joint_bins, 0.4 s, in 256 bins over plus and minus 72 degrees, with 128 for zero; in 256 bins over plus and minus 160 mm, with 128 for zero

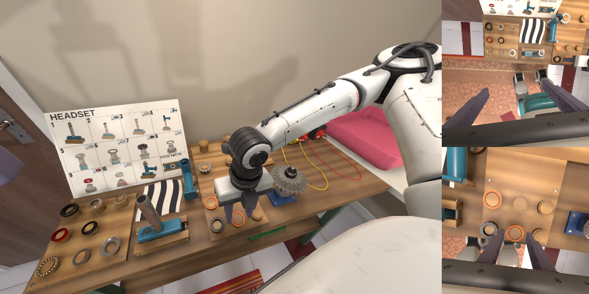R joints 115 48 -121 136 93 -70 94, 307 -182 42, 0 0 -100, -19 -98 0, 52. L joints 153 36 -104 101 -36 105 -114, 304 153 385, 0 0 -100, 0 -100 0, 128. Torso joints 307. Base. Camera 146 -39 474, 68 -35 -64, -46 -89 0

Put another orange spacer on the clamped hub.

124 127 126 127 123 130 130 103 128 128 128 128 128 128 128 255 128 128 128 128
